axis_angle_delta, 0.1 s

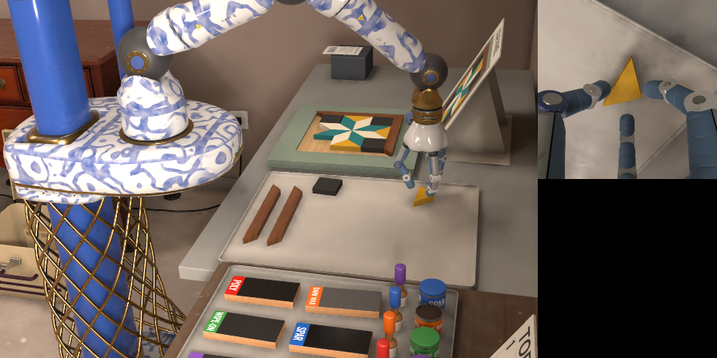R 624 88 844, 1 0 -100, 100 -7 1, 41, tips 0 -29 147, 25 14 146, -25 14 147. Base. Camera 718 -1303 1594, -27 84 -46, 96 27 -7

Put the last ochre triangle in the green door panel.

position: 0.0 0.1 -0.5; gripper: 4.1; index: 0.0 0.0 0.0; middle: 0.0 0.0 0.0
base: 0.0 0.0 0.0
